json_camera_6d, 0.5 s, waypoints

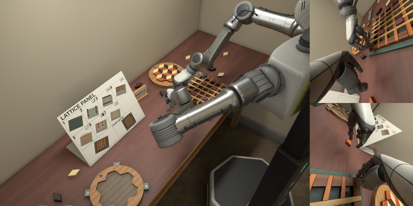R 145 -66 1610, -5 66 75, -93 25 -28, 0, tips 17 44 134, 26 60 136, 6 58 135, -11 45 62. L 73 14 1494, -32 63 70, 3 75 -66, 21, tips 14 -25 134, 17 -77 136, 7 -47 80, -11 -43 71. Base. Camera 1966, -2 -70 -71
{"right": {"position": [0.145, -0.066, 1.610], "rotation": [0.371, 0.713, -0.595, -0.927, 0.249, -0.280], "gripper": 0.000, "thumb": [0.017, 0.044, 0.134], "index": [0.026, 0.060, 0.136], "middle": [0.006, 0.058, 0.135], "ring": [-0.011, 0.045, 0.062]}, "left": {"position": [0.073, 0.014, 1.494], "rotation": [0.946, 0.191, 0.262, 0.031, 0.751, -0.660], "gripper": 0.021, "thumb": [0.014, -0.025, 0.134], "index": [0.017, -0.077, 0.136], "middle": [0.007, -0.047, 0.080], "ring": [-0.011, -0.043, 0.071]}, "base": [0.000, 0.000, 0.000]}

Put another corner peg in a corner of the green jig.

{"right": {"position": [0.146, -0.065, 1.610], "rotation": [0.371, 0.713, -0.595, -0.927, 0.249, -0.281], "gripper": 0.000, "thumb": [0.018, 0.050, 0.132], "index": [0.025, 0.056, 0.134], "middle": [0.006, 0.056, 0.134], "ring": [-0.011, 0.045, 0.063]}, "left": {"position": [0.073, 0.014, 1.494], "rotation": [0.946, 0.191, 0.263, 0.031, 0.751, -0.660], "gripper": 0.021, "thumb": [0.014, -0.025, 0.134], "index": [0.017, -0.077, 0.136], "middle": [0.007, -0.047, 0.080], "ring": [-0.011, -0.043, 0.071]}, "base": [0.000, 0.000, 0.000]}
